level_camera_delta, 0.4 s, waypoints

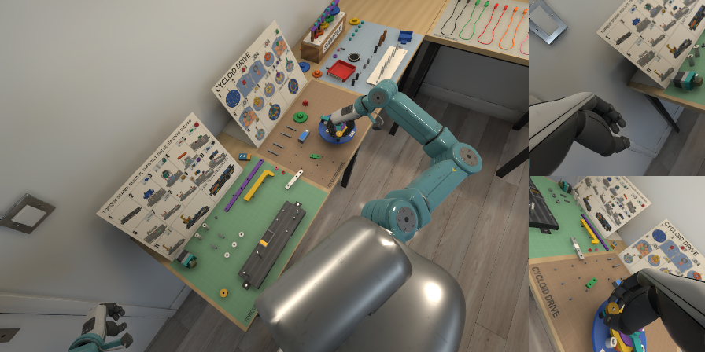R 169 824 605, 1 100 0, -97 1 24, 17, tips 14 30 124, 24 61 125, 6 62 126. L -496 773 2, 0 100 0, 63 -1 -78, 16, tips 15 -31 125, 24 -63 126, 7 -63 126. Base. Camera 916, -11 87 47, 99 13 0

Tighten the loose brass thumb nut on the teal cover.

R501501499500605500485t502512497i499494498m500492497 L500499500t500501500i500500500m500500500 B500500500
